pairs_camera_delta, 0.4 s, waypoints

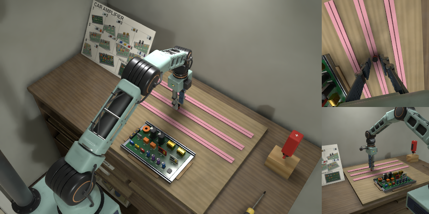R 80 -21 1458, 0 64 77, 64 -59 49, 32. Base. Camera 1170, 0 -64 -77

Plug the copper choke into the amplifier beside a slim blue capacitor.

position x=-1 y=+4 z=+5 | base forward=+0 left=+0 turn_left=+0.0
